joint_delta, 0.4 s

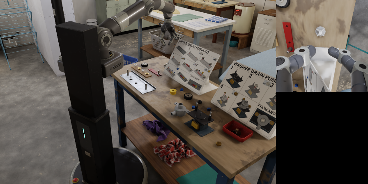R joints 12 68 28 44 -52 86 8, 810 -30 207, 0 0 -100, 91 -42 0, 24, tips 0 -25 175, 30 122 159, 0 23 178, -30 125 156. Torso joints 924. Base. Camera -867 -899 866, 70 49 -51, 56 -83 -2

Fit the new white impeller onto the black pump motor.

R514558498530515396499501t500500500i500503497m500500500r500500499 B500500500
